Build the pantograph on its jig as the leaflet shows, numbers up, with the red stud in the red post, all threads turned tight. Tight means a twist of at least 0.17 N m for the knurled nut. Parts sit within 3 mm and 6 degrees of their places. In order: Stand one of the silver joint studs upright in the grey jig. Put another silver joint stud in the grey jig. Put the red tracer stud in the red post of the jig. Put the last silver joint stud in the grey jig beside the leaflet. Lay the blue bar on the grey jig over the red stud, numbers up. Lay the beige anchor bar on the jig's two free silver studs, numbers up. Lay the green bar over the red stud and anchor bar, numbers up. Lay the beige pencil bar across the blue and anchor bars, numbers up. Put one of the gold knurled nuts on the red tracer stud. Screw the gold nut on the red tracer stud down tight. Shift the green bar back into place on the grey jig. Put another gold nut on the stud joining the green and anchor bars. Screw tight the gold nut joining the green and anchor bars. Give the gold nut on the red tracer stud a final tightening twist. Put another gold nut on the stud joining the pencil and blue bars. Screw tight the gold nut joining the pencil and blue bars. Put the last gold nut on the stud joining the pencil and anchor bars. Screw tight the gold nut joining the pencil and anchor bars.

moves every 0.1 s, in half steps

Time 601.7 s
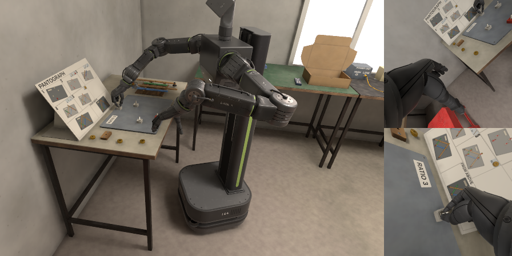C532 R404667574499600506412502453000t513530605i514547605m506536561r492534554l482533549e457600647 L485627451500600500597500476081t513510603i518411604m503410605r489410602l476412586e581595441

R501500502
hold
hold
hold
Ri500499500
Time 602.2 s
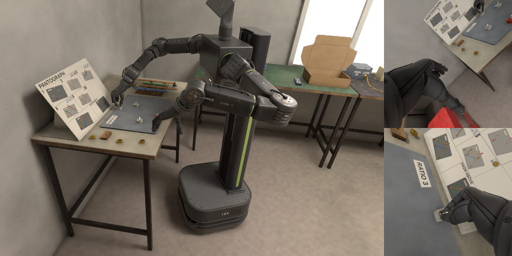C532 R404667574499600506412502453000t513530605i514546605m506536561r492534554l482533549e457600647 L485627451500600500597500476081t513510603i518411604m503410605r489410602l476412586e581595441

Rt500501500
Rt500499500i500501500
Rt500498500i500502500
Rt500497500i500503500
Rt500497500i499503500
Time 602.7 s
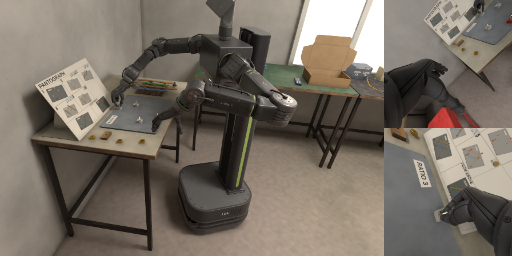C532 R404667574499600506412502453001t513529605i514548605m506536561r492534554l482533549e457600647 L485627451500600500597500476081t513510603i518411604m503410605r489410602l476412586e581595441

Rt500495500i499506500
Ri499508500m500500501l500500501
Ri499508500r500500501
Ri499506500
Ri500502500
